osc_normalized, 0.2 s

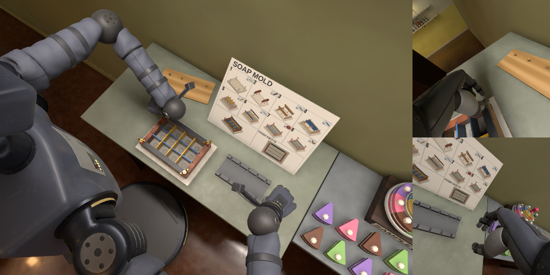R 441 -370 198, -1 0 -100, 100 -1 -1, 36, tips 15 21 125, 24 72 126, 6 72 126, -10 40 66, -21 39 59. L 424 154 95, 15 5 -99, 19 -98 -2, 1, tips 18 -35 124, 16 -60 126, 6 -43 74, -10 -41 66, -21 -39 60. Base. Camera 200 -334 1054, 25 28 -93, 75 -66 1

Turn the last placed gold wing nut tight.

[0.000, 0.000, 0.000, 0.000, 0.000, 0.000, 0.25, 0.000, 0.000, 0.000, 0.000, 0.000, 0.000, 0.000, 0.000, 0.000, 0.000, 0.000, 0.000, 0.000, 0.000, 0.000, 0.032, 0.028, 0.011, 0.022, -0.010, 0.005, 0.72, -0.006, 0.003, -0.003, 0.000, 0.000, 0.000, 0.000, 0.000, 0.000, 0.000, 0.000, 0.000, 0.000, 0.000, 0.000, 0.000, 0.000, 0.000]
